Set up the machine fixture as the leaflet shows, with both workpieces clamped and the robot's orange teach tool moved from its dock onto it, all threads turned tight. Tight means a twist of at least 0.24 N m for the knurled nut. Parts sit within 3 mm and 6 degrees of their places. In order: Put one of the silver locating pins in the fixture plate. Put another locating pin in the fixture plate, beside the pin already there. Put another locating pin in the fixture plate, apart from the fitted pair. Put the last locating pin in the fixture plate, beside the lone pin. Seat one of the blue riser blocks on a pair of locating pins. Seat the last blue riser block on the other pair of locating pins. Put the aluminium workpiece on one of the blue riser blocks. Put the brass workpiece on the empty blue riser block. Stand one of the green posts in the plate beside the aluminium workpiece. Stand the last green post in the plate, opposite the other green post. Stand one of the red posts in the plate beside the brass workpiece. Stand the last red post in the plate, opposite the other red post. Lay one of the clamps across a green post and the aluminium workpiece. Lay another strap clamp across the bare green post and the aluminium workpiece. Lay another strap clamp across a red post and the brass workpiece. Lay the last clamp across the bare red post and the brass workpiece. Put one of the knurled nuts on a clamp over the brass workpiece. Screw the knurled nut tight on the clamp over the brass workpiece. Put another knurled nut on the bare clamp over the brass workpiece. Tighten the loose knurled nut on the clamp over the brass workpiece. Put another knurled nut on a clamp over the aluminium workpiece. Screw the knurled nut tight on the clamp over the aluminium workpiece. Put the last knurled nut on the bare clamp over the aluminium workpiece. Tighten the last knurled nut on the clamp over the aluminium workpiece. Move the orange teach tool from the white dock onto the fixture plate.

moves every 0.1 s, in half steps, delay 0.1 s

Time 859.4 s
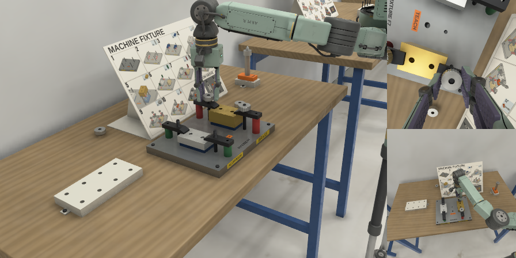C528 R507620534500600500409500541034e594578518

R501500501500616500500
R501500501501616499500
R499500501500616497500
R500500503499616499500
R500500503500614500500
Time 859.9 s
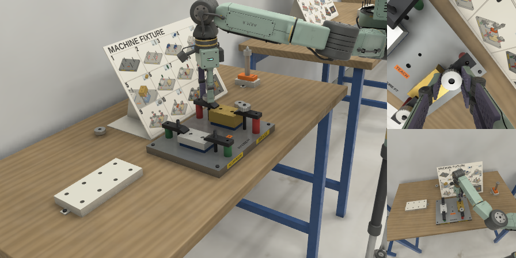C528 R507620534500600500490500600034e593580518

R500500503500614500500e503494500
R500500503500616500500
R500500503501618499500
R500500503501618499500
R500500503500618500500
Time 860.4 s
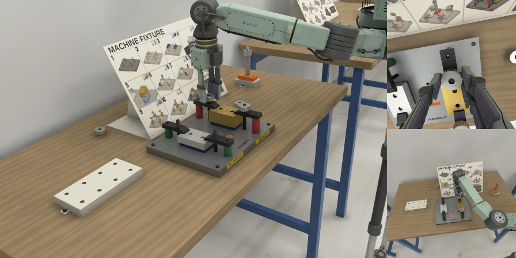C528 R507621534500600500586500551034e593581518

R500500503500618500500
R500500503501614499500e499500501
R500500503501616499500e503486503
R501500501500618500500
R501500501500616500500
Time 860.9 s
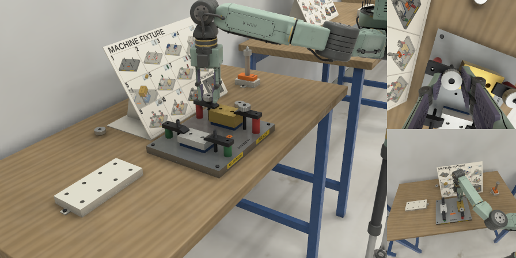C528 R506621534500600500592500460034e593581518

R501500501499614499500
R503500503499606499500
R501500501500588500500
R501500501501554499500
hold
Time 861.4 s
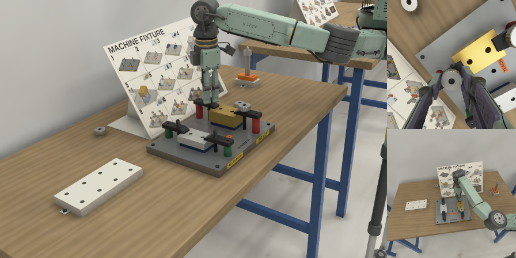C528 R506621534499600500524500403034e593582517

hold
R501500501500500500500
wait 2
R501500501500500500510
R501500501500500500508
hold
